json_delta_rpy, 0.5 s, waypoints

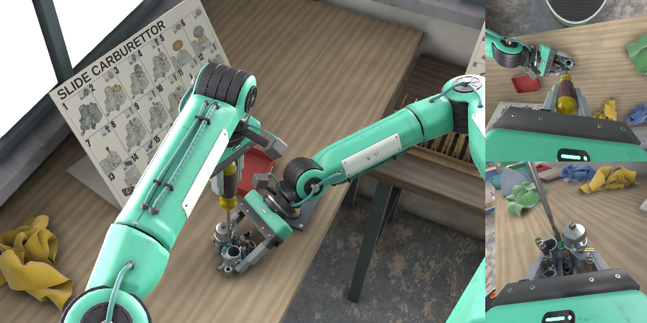R 561 -60 20, 26 85 -47, 96 -29 -1, 75. L 558 -57 251, 2 0 -100, 13 99 0, 31. Base. Camera 139 433 1053, 40 -51 -76, -79 -61 -1

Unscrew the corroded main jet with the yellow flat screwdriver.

{"right": {"position": {"x": 0.2, "y": 0.1, "z": 0.1}, "rotation": {"roll": -0.1, "pitch": -0.3, "yaw": 0.0}, "grip": 0.59}, "left": {"position": {"x": -0.7, "y": -1.8, "z": -2.2}, "rotation": {"roll": 0.1, "pitch": 0.2, "yaw": -21.4}, "grip": 0.00}, "base": {"forward": -0.1, "left": 0.2, "turn_left": 0.0}}
